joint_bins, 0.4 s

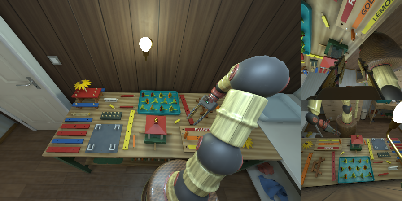R joints 51 20 10 105 17 81 20, 340 -257 262, -13 62 -78, -98 -19 1, 44. Torso joints 233. Base. Camera 49 159 924, 63 -24 -74, -35 -94 0

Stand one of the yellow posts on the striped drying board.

83 114 127 133 114 109 131 85 128 128 128 128
